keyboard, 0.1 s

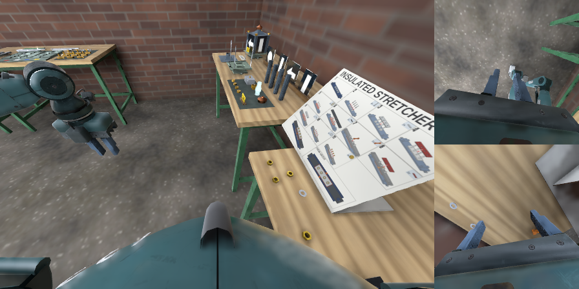R 664 334 201, 0 100 0, -90 0 44, 98. L -329 326 291, 0 100 1, 100 0 5, 30. Base. Head 0 46. Camera 454, 0 72 70, 100 0 0

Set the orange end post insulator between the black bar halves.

B 21 -2 1.9
